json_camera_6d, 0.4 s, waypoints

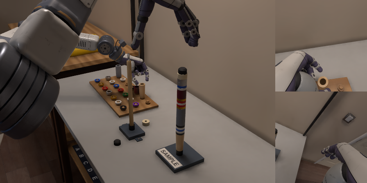R 53 -107 660, 3 90 44, 98 -11 16, 96, tips 15 -12 123, 21 106 124, 4 106 125, -13 107 122, -28 104 102. L 18 -51 1407, 33 94 2, -79 29 -54, 26, tips 15 -18 124, 15 -76 125, 6 -44 74, -10 -40 66, -21 -39 60. Base. Camera 1424, -3 -90 -44
{"right": {"position": [0.053, -0.107, 0.660], "rotation": [-0.192, -0.429, 0.883, 0.981, -0.109, 0.160], "gripper": 0.096, "thumb": [0.015, -0.012, 0.123], "index": [0.021, 0.106, 0.124], "middle": [0.004, 0.106, 0.125], "ring": [-0.013, 0.107, 0.122], "little": [-0.028, 0.104, 0.102]}, "left": {"position": [0.018, -0.051, 1.407], "rotation": [0.518, -0.163, -0.840, -0.788, 0.291, -0.542], "gripper": 0.026, "thumb": [0.015, -0.018, 0.124], "index": [0.015, -0.076, 0.125], "middle": [0.006, -0.044, 0.074], "ring": [-0.010, -0.040, 0.066], "little": [-0.021, -0.039, 0.060]}, "base": [0.000, 0.000, 0.000]}

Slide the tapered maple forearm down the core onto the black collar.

{"right": {"position": [0.053, -0.106, 0.660], "rotation": [-0.192, -0.430, 0.882, 0.981, -0.108, 0.161], "gripper": 0.096, "thumb": [0.015, -0.012, 0.123], "index": [0.021, 0.106, 0.124], "middle": [0.004, 0.106, 0.125], "ring": [-0.013, 0.107, 0.122], "little": [-0.028, 0.104, 0.102]}, "left": {"position": [0.019, -0.025, 1.425], "rotation": [0.520, -0.161, -0.839, -0.786, 0.296, -0.543], "gripper": 0.026, "thumb": [0.015, -0.018, 0.124], "index": [0.015, -0.076, 0.125], "middle": [0.006, -0.044, 0.074], "ring": [-0.010, -0.040, 0.066], "little": [-0.021, -0.039, 0.060]}, "base": [0.000, 0.000, 0.000]}
